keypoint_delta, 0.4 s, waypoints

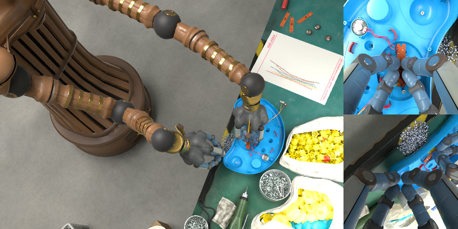R -27 1350 331, 61 79 0, 78 -60 -19, 10, tips 0 -15 179, 15 0 179, 0 15 179, -15 0 179. L 98 1389 405, -2 93 -37, -82 -23 -53, 12, tips 0 15 178, 15 0 178, 1 -16 179, -16 1 178. Camera 2180, -14 93 34, 99 15 0

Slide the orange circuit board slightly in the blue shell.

R500500500503497499497503501t500500500i500500499m500500500r500500500 L496500503510503503501500501t500500500i500500500m499501499r501500500
